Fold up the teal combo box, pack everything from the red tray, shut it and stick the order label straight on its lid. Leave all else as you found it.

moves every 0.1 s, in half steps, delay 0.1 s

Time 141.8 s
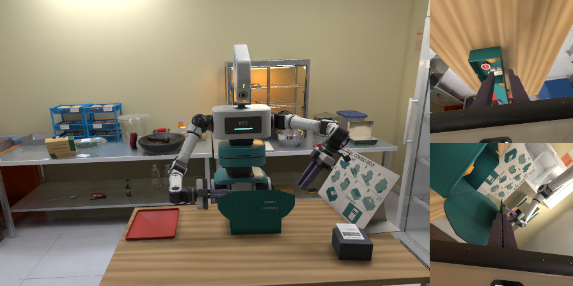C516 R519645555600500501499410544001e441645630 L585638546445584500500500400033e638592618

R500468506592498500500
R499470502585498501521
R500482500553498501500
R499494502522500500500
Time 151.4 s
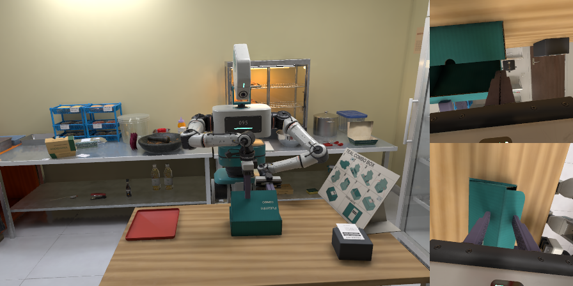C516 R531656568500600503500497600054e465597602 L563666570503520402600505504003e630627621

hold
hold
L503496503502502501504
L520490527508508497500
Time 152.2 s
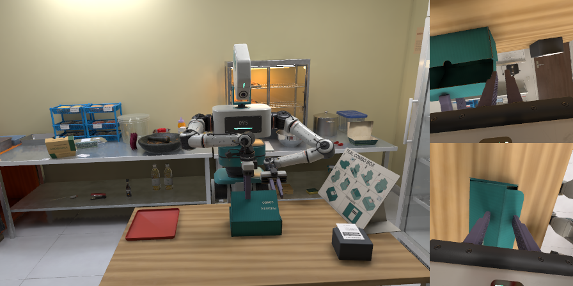C516 R531657567500600494501506600049e461598602 L574664576499527404600495498018e646618629

R500516500454500501500e470500505 L579508458500514446503e561464552
R501514503466500499500e479498505 L577508451500516440500e551466550
R500514506478500500497 L577508451501516438500e544472552
R499520508480500501500 L577508451501516438500e534476545
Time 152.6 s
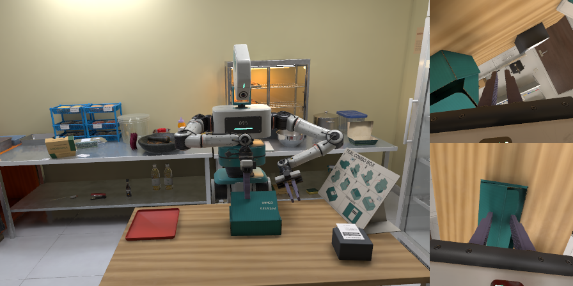C516 R531660567500594466501534594040e457598603 L592666567500527404589456487018e658610641

R499528513474500501500 L575508450499516437500e527472534
R499534513468500500500 L575508450499516437500e522480532
R499536513470500501511 L577508451501516438500e520482531
R499528513 L577508451501516438500e514488525
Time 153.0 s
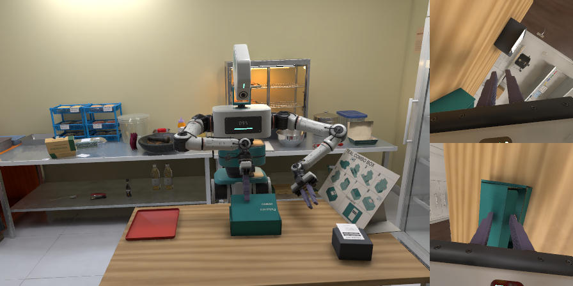C516 R531666570499584446501554584039e457602603 L609668556501527404556420478021e664606648

R500520515502500501519 L575508450501516438500e510492519
R500518515517500500500 L575508452501516438500e505488509
R502518518526498499500 L571508457499514442500e504492506
R501518513529498498500 L543506472501508466500e501500503
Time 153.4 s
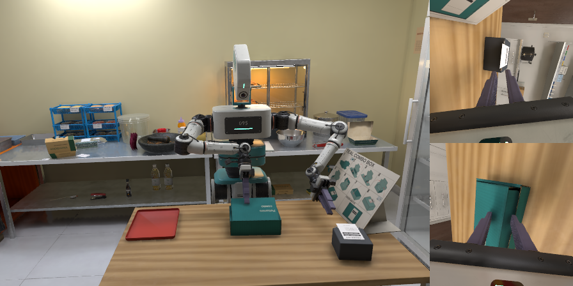C516 R531671573499586449501551586059e456604604 L625669545502526404511404474021e665604651

R500520511528500500500 L514502491500502489500
R500520506523500501500
R499522504520500499500
R499518502515500500500
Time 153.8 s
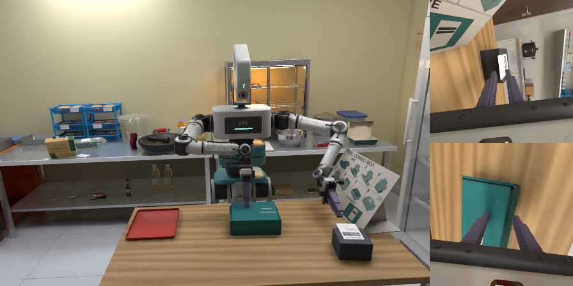C516 R531675575500594466500534594059e456606604 L629670543502526403500403474021e665604651

R500516500511500500500
R500510500
R500500500
R496480500
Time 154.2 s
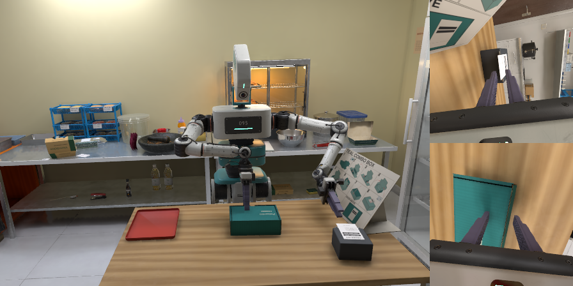C516 R531677575500596472501528596059e456606604 L629670543502526403501403474021e665604651

R491456501
R487442499
R489446500
R494468500
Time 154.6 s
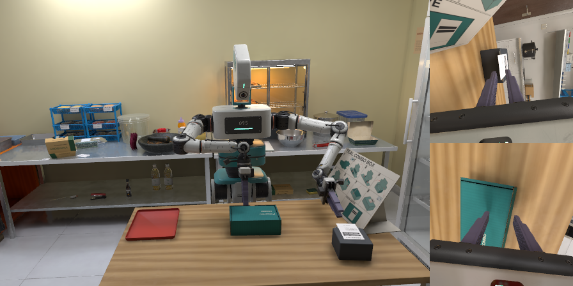C516 R529668576500596472501528596059e454601604 L629670543502526403501403474021e665604651

R498488499
hold
hold
L500512461
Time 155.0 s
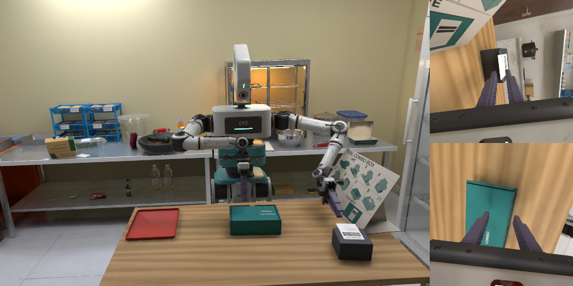C516 R528665576500596473501527596059e454601604 L629670543502526403501403474021e665604651

L501524425500500500497
L499522425
L502512445
L503502471
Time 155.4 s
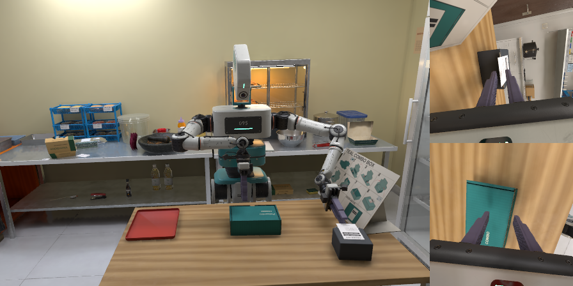C516 R528665575500596473501527596059e454601604 L629674529502525403501403475021e659608641

hold
L500500500500500500482
hold
hold
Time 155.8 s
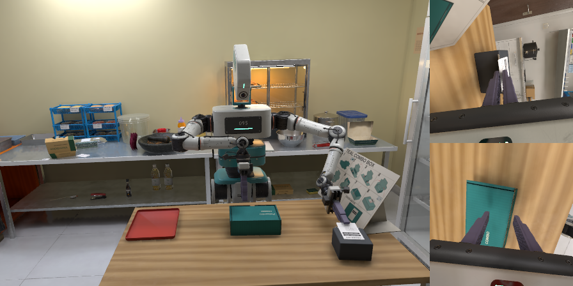C516 R528665576500596472501528596059e454601604 L629673527502525403500403475000e659608640

hold
hold
R496500494502500501480 L499504502
R482494465504502500500 L499494502
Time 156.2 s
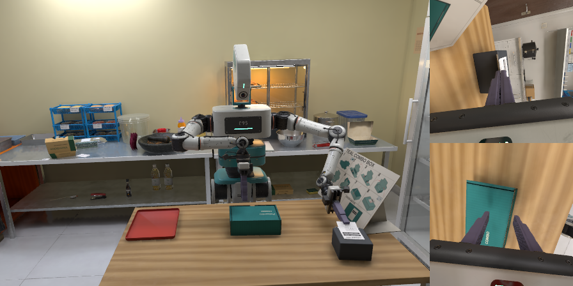C516 R528665576500596473500527596059e454601604 L629673527502525403499403475000e659608640

R465484435506502500461 L499484502
R455480422509502499500 L500474500e507478505
R456480420509502499460 L498466499
R455482418509502499476 L491438505
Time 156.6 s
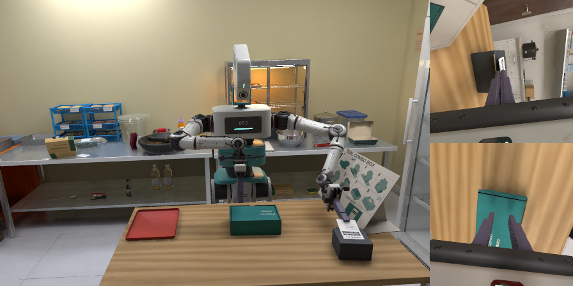C516 R520662562499598479502521598013e451598605 L629669527502526403500403474000e660604642

R458484426506500500500 L477414515
R474488456502500501500 L442436527e505470504
R492496486500500500500 L409474540500498500500e486488475
L396496547500496500500e475506460
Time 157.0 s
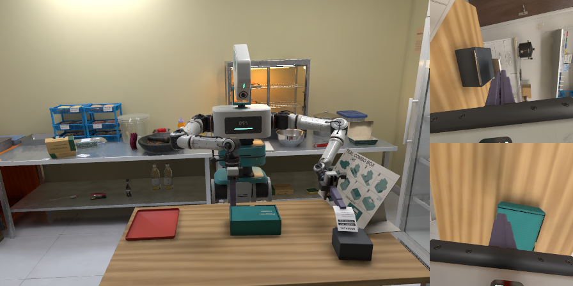C516 R513659549499599483502517599000e453597604 L620656532502526403501403474000e661598642

L393502548e469512453
Re500492500 L394502546500498500500e457518445
L394502546500496500500e449522439
L394502546e437528437
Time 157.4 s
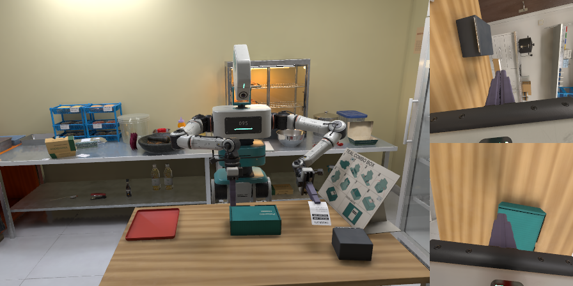C516 R513659549499599483502517598000e452596604 L597655542504526404501403474000e652602631

L393504548500498500500e428534437
L394502546500498500500e417532437
L394502546500498500500
L394502546500496500500
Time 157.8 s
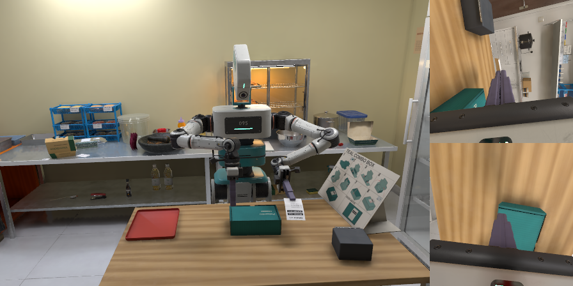C516 R513659549499599483502517598000e452596604 L573656553506526404502404474000e635609618

L393504548
L393502548500498500500e386540466
L394502546500498500500e383536476
L394502546498496499500e380538487
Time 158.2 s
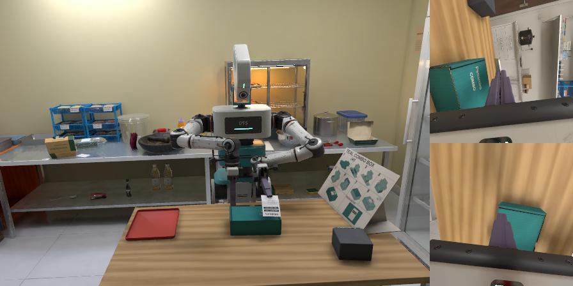C516 R513659549499599483502517598000e452597604 L550656563508526404502404474000e611618610

L403502546e387532499
L439500530
L479500509
hold
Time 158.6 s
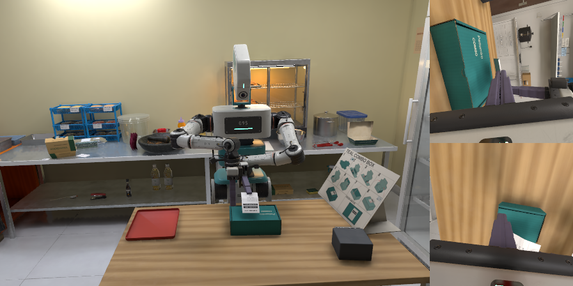C516 R513659549500598483502517598000e452596604 L533657571510526404502403474000e595623610

hold
hold
hold
L500516500
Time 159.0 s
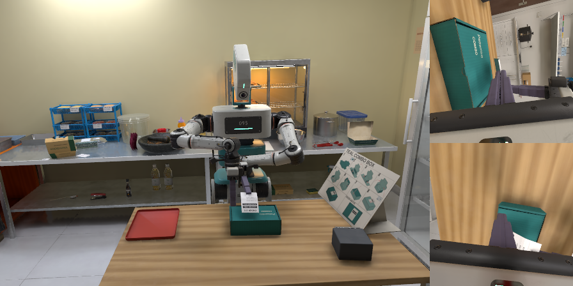C516 R513659549500599483502517598000e452596604 L533657571510526404502403474000e595623610

R506502500 L497534501
R535512505 L497542501500502500500
R565524510 L499542502
R578532514499502502500 L502540501
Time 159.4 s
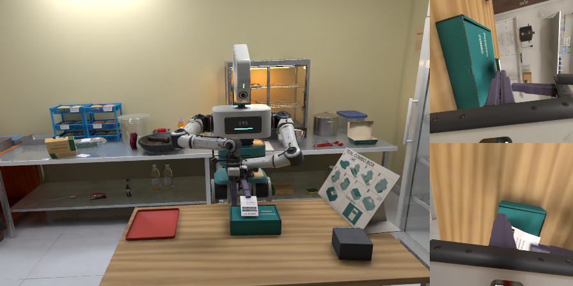C516 R518661550500599483502517599000e458598603 L532664571509526404502403475000e595627612

R572536513 L502538501502500501500
R548540510 L500522500
R522538504
R506538500
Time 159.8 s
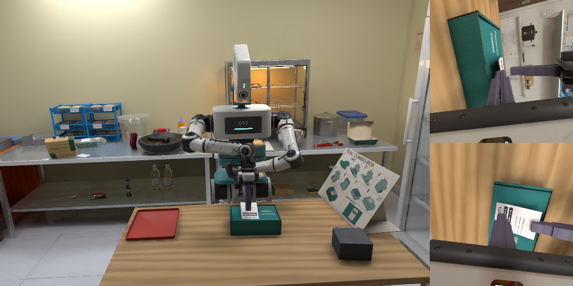C516 R531669552498598483503517598000e468602602 L533670571509526404503403474000e594630613

R502536501 L500500500500500500512
R500524500 L500496500
L500494500
hold
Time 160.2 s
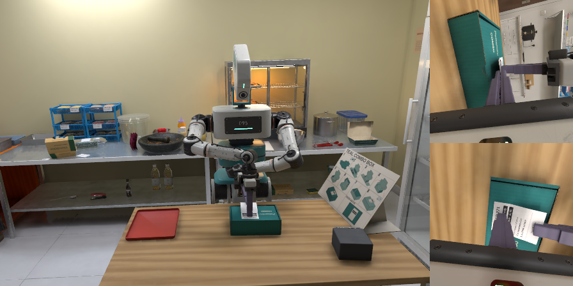C516 R532675552499598482503518598000e468605602 L533670571509526404502403474002e594629613

L500498504
L501498526504500500500
L498498549509500499500e506532517
R500500500 L521490538517504500500e551556535
